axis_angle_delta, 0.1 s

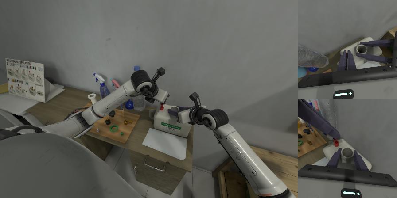R 576 185 149, 43 68 -59, 85 -53 0, 49. L 555 253 195, 63 -4 -78, -6 -100 0, 4. Base. Head 36 40. Camera 139 49 594, 62 44 -64, 58 -81 0

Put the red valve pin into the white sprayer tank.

right position: 0.0 0.0 0.0; rotation: 0.99 -0.14 -0.05 0.3; gripper: 3.9
left position: 0.0 0.0 -0.1; gripper: 0.0
base: 0.0 0.0 0.0
head: -0.1 0.0
